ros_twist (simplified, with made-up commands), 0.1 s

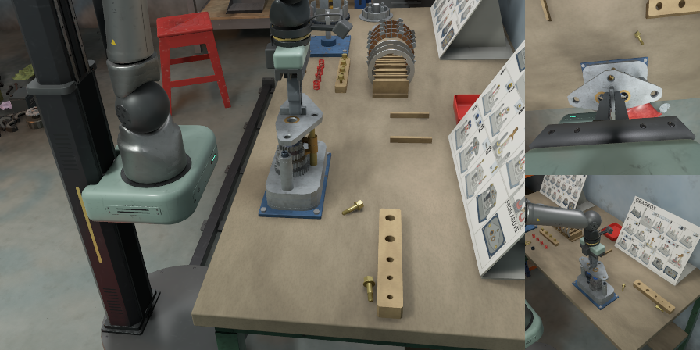R 399 -140 165, 0 0 -100, 0 -100 0, 7. Camera 550 -1071 638, -20 81 -55, 98 18 -9

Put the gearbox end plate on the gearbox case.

twist: {linear: {x: -0.006, y: -0.018, z: -0.006}, angular: {x: 0.00, y: 0.00, z: 0.00}}
gripper: {position: 0.000}
